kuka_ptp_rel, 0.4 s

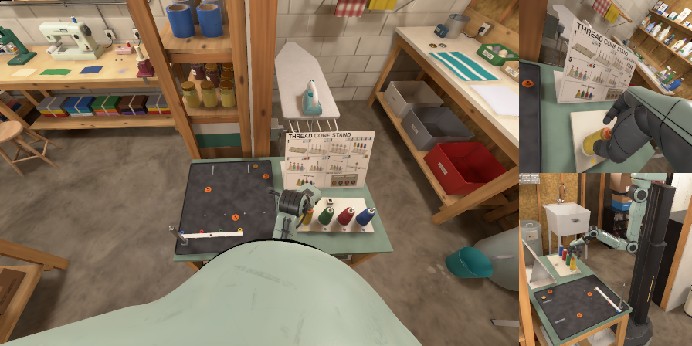R joints 4 -6 125 -17 -83 24, 512 -78 991, 4 -2 -100, 84 -53 4, 22, tips 19 27 149, 20 84 150, 8 52 83, -14 48 75. Torso joints 777. Base. Head 12 54. Camera 102 14 1747, 57 12 -81, 20 -98 0

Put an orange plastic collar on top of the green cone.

PTP_REL {A1 -15.68, A2 -3.05, A3 -2.35, A4 -6.81, A5 1.19, A6 12.21}
GRIP(24.7)
SET_middle({middle_x 0.1, middle_y -0.3, middle_z 3.2})
SET_ring({ring_x 0.0, ring_y 0.0, ring_z 2.6})
